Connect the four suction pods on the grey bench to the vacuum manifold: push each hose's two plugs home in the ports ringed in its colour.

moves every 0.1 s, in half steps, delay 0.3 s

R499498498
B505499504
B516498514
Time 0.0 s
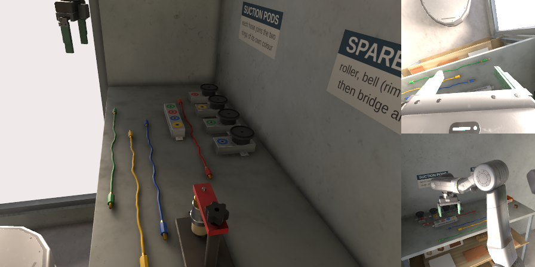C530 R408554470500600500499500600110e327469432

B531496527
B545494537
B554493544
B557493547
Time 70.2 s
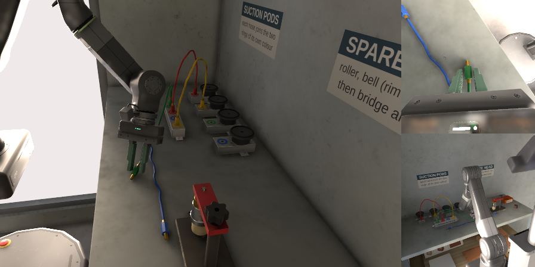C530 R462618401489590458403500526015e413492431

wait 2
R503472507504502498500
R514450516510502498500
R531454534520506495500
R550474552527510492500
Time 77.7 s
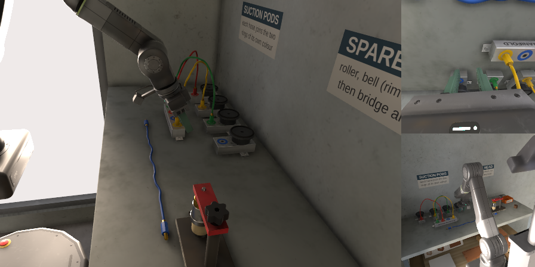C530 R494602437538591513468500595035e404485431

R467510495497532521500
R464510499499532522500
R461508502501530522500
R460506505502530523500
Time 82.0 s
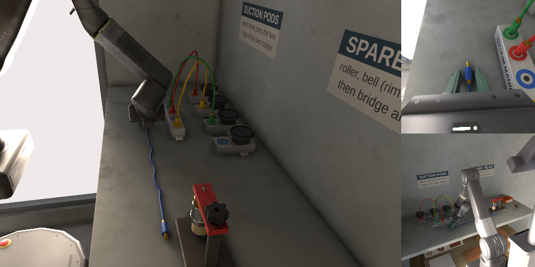C530 R457618472483571569597500523029e418496432

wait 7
R500498500
hold
hold
R497498499
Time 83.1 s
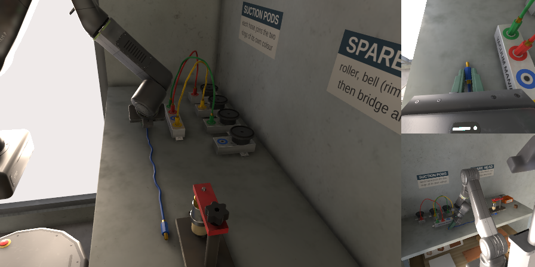C530 R457618472483571569597500523014e418496432

R497494499
R497472499497498499500
R499452498492494497500
R498458496482488495500
R498476496474482492500
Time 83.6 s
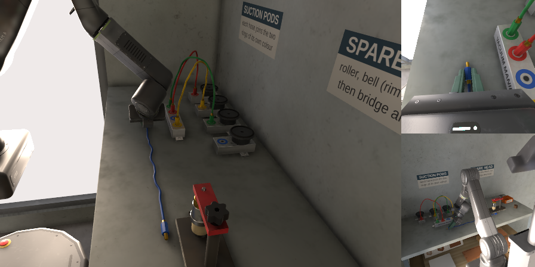C530 R457618472483571569597500523014e417496432

R501488497472480491500
R500494496473478488500
R501496493472478487500
R502496495472480487500
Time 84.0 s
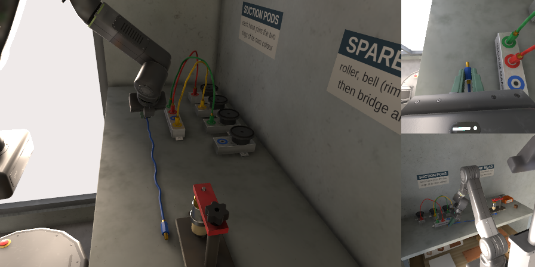C530 R457610471481579559595500532014e410490435

R502498495474480486500
R504498494474478486500
R504496494475480483500
R504494494474480481500
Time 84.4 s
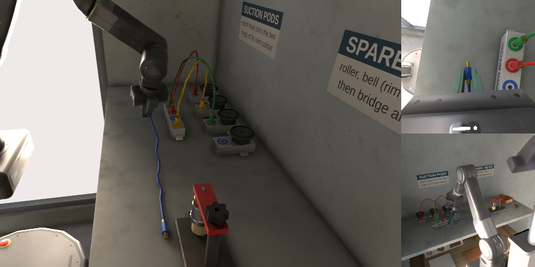C530 R458609470480591538589500546014e405488441

R506492493476480480500
R508492494476480480500
R508492494477482480500
R510490493477482478500
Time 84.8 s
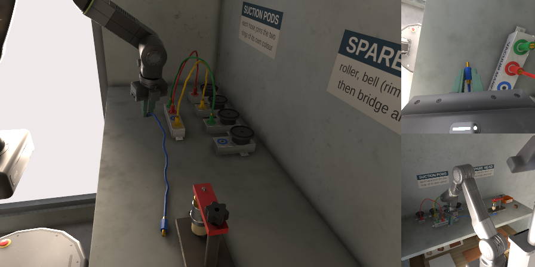C530 R459609469488598517580500559014e401486446

R512488492478482477500
R513488494478482475500
R514488496479480474500
R517488499480480476500
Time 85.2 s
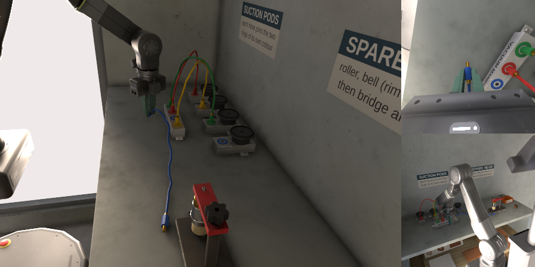C530 R461607468502600498571500570014e396484450

R522488499482480475500
R527488501484478474500
R528488503484478474500
R530490504486478474500
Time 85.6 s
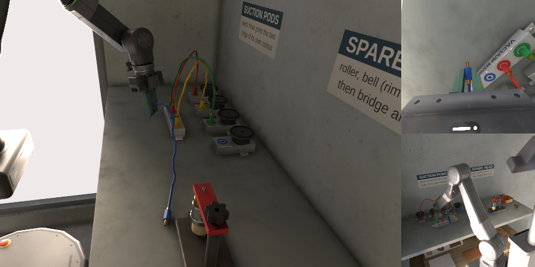C530 R465605467521597484560500580014e392483452

R531490505488476475500
R534490506488474475500
R535490508490474474500
R535492510492476473500
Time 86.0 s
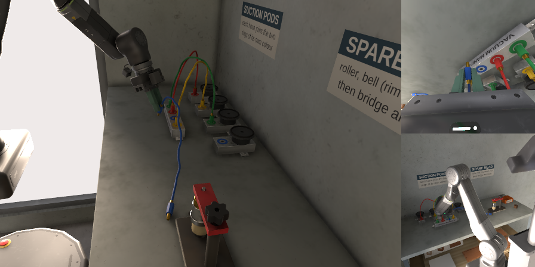C530 R471603468541588478547500589014e391484454

R533492509494476477500
R528492509495478480500
R516494506498486486500
hold
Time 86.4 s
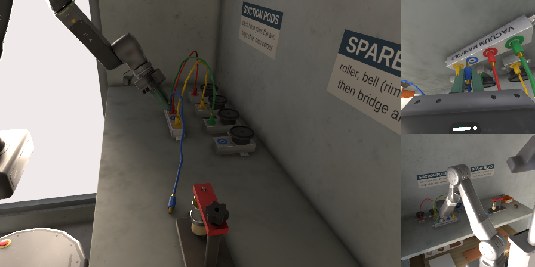C530 R479601470561577481530500595014e394485453

hold
hold
R499498498
hold
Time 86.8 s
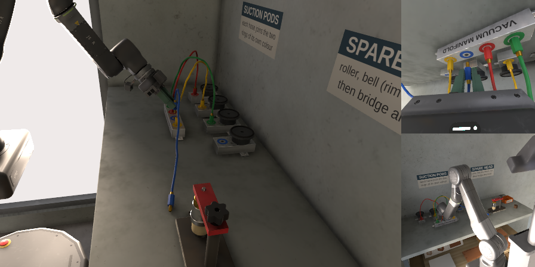C530 R483600472570570486520500598014e397486451

R499498498
hold
hold
R498510496
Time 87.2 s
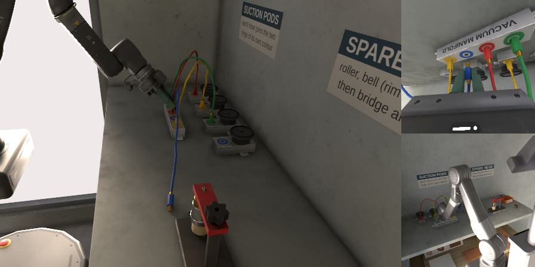C530 R483600472570570486520500598014e397486451

R497524495
R498526496
R499520498
R499520498
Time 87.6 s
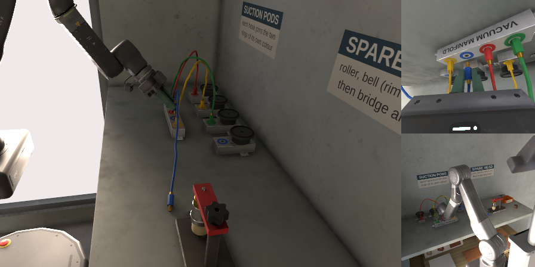C530 R483602471570570486520500598014e398486451

R497524499
R499526498
R499528498
R499534498
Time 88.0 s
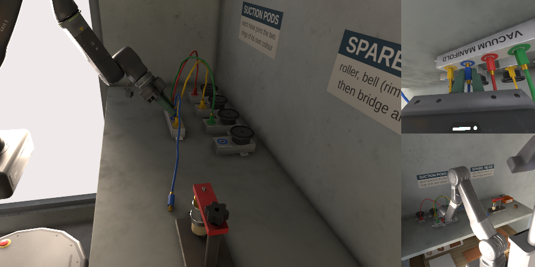C530 R483607471570570486520500598014e402489452

R499538498
R499532498
R499530498
R499514498
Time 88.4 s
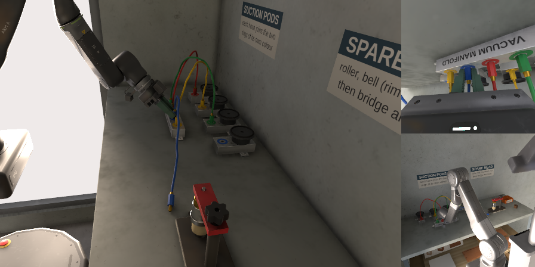C530 R483609471572568486520500598014e404491453

R499498498
R499494498
hold
hold
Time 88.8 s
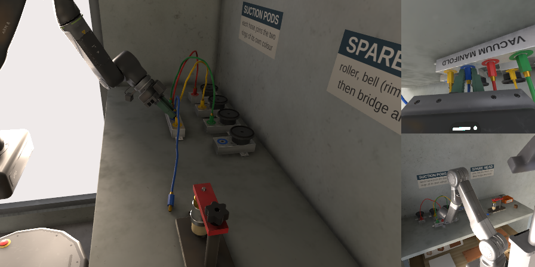C530 R483609471571569486520500598014e404491453

hold
hold
hold
R499494498500500500517
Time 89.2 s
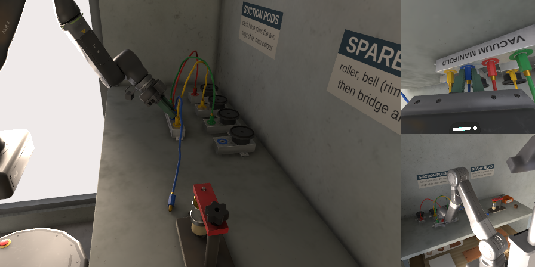C530 R483609471570570486520500598014e403490452

hold
hold
hold
R497496497
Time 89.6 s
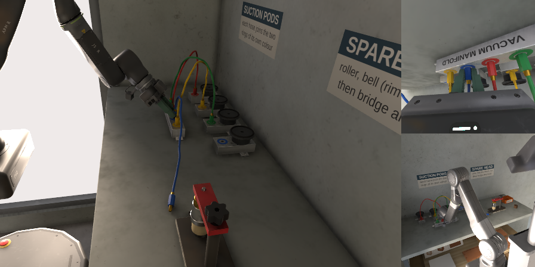C530 R483609471569571486520500598014e403490452

hold
hold
hold
hold
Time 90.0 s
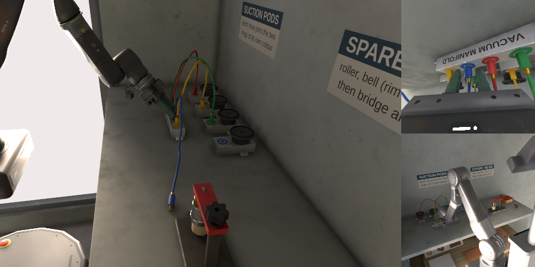C530 R483608471570570486520500598031e403490452

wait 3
R497500499
hold
hold
R479478503
R457456507
R437438511502496504500
R431434512502492510504
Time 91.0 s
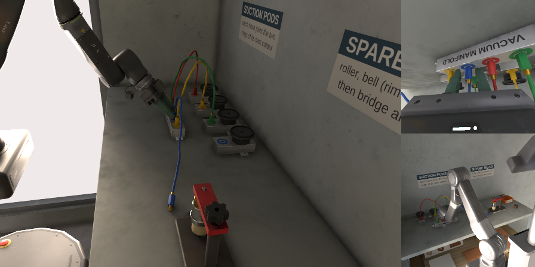C530 R483608471570570486520500598031e403490452

R439440511502486519500
R451454507502480528500
R467472504501478530500
R478486504501478530500
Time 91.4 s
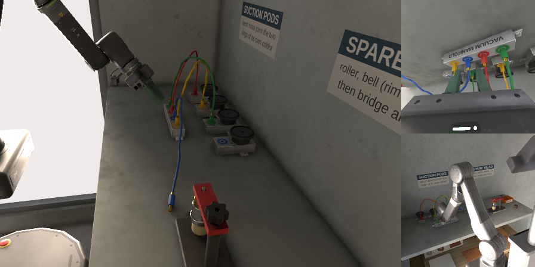C530 R469595474567574490515500599031e389481450

R486496498499478531500
R489498494499476531500
R491500486498474529500
R494502478496474528500
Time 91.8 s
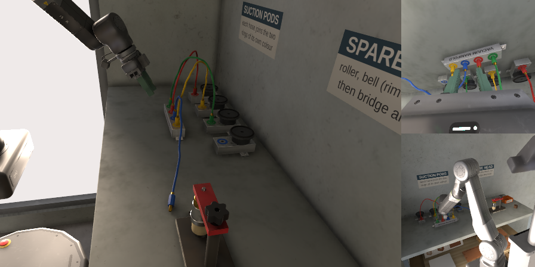C530 R463590475550587500499500600035e377475445

R497502469495472527500
R498502461494472525500
R500502452493470523500
R503504444492470521500
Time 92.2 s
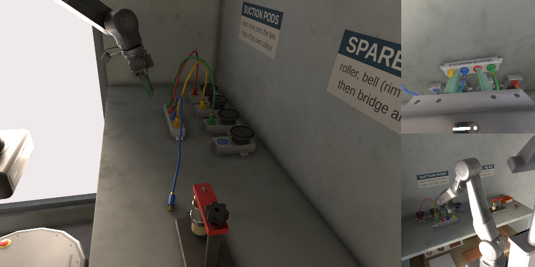C530 R462590472530595506480500598035e378474443

R505506434491468519500
R508508426491468518500
R510508421490468516500
R512508415489466514500
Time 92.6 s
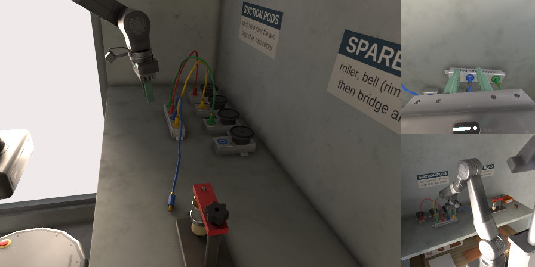C530 R462591461512599506459500591035e384476440

R514510412489466514500
R518512410488466512500
R520514409487466510500
R523512408485468511500
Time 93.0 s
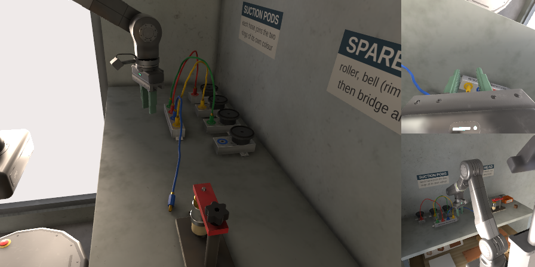C530 R465593444499600500437500578035e391478436

R525514407485468511500
R528516408484466509500
R530514407484466508500
R529514405484466508500
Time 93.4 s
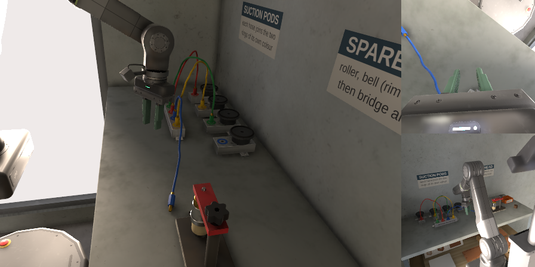C530 R470596424492599489420500560035e400482431

R531516404485466505500
R533516403484468503500
R535516404482468504500
R538516405482466504500
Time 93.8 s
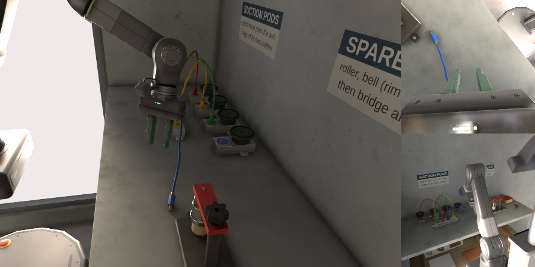C530 R477600403490597476407499538035e408487426

R534516412483468501500
R530512422487474500500
R518506454491484500500
hold
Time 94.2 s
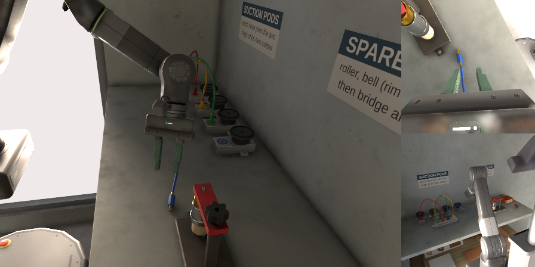C530 R485604382494593463401499514035e416493420

hold
R497498503499500498500
R498498501
R498502501499500498494
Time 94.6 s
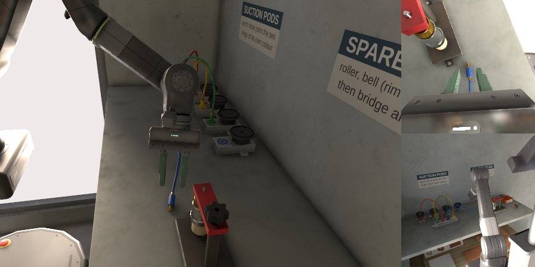C530 R488605374497590458400499504035e419496416

R496528502
R497554503502500499500
R497558503
R498546501
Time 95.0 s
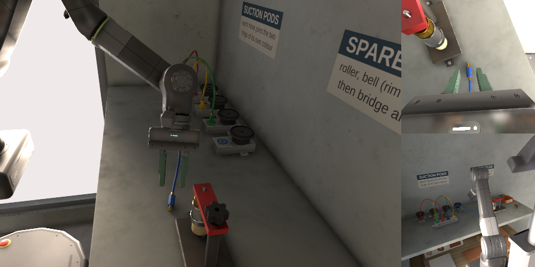C530 R488606374498590457400500504035e419496416

R496524502
hold
R498498501
R498498501500500500471
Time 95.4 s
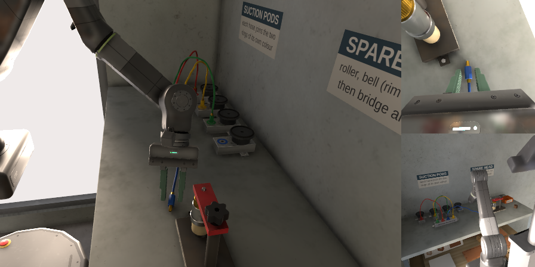C530 R488617374498591458400500504029e424501416

hold
hold
hold
hold
hold
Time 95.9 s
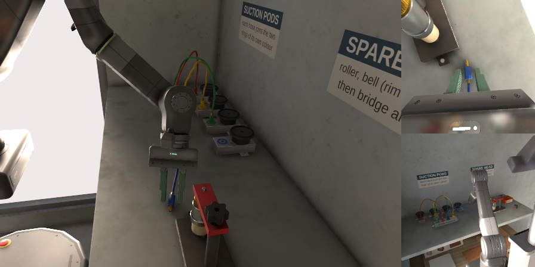C530 R488618375498591458400500504019e424502416

hold
hold
hold
R499498503
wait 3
R501470506504502500500
R505446515509504500500
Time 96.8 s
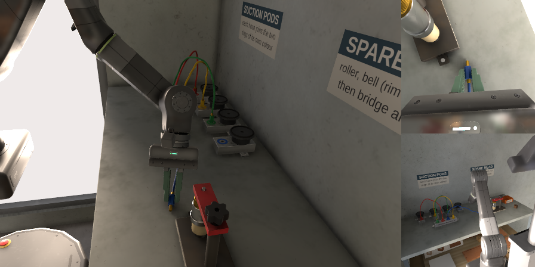C530 R488618375498591458400500504014e424502416

R510450531519510498500
R518472544530516497500
R524486553533518496500
R525492554535518495500
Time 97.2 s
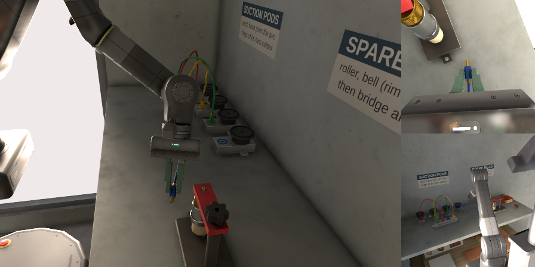C530 R489611377498593462400500506014e422499416

R523494555534516493500
R524494553534516493500
R526492556533518491500
R526490556533518491500
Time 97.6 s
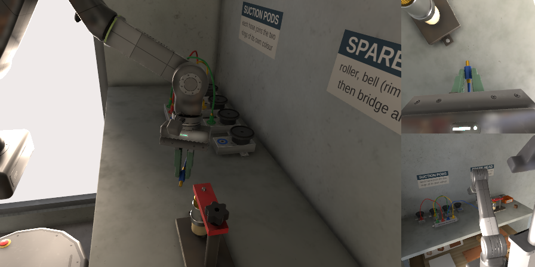C530 R495608388497599487402500520014e421499415

R527488558534516489500
R527486558534516487500
R528486560532518488500
R529486562531518486500
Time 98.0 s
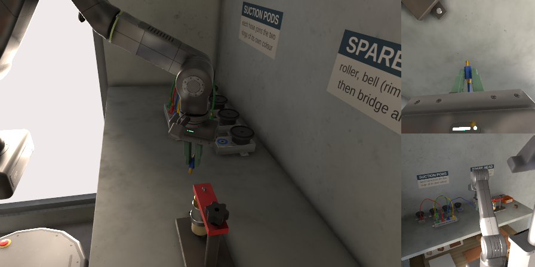C530 R501607400503599511405500532014e422499414

R530486561532516483500
R530486561532516483500
R535488561532516483500
R536490563531516481500
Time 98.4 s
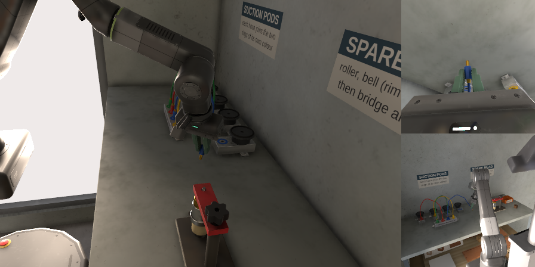C530 R507604413516593533410500544014e422499414

R537490560530516479500
R536490558528514480500
R532492556527514481500
R530494550523512483500
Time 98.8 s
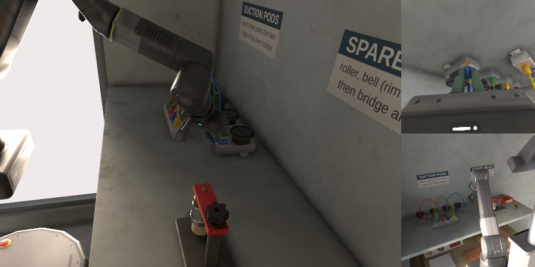C530 R515602426533580550416500555014e422499414

R516496530515508489500
hold
hold
hold
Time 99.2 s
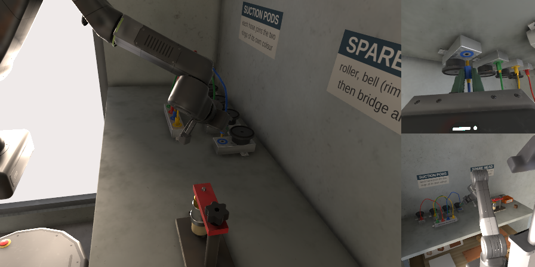C530 R523601437547565560422500562014e423501415

R500510500
R499522498
R497526499
R497520499
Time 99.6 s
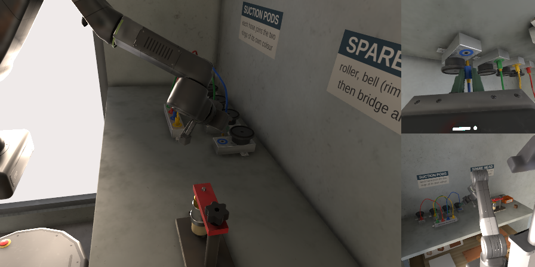C530 R523601438548564560422500563014e424501415

R498520501
R498522501
R498526501
R498536501
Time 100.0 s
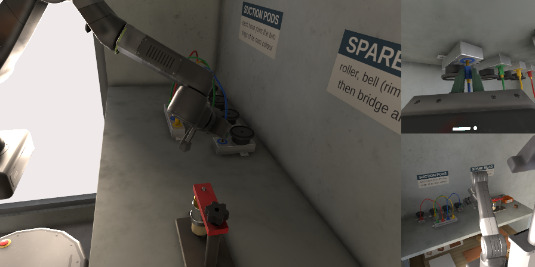C530 R523606437548564560422500563014e426504414

R498538501
R498546501
R498544501495500504500
R498534501
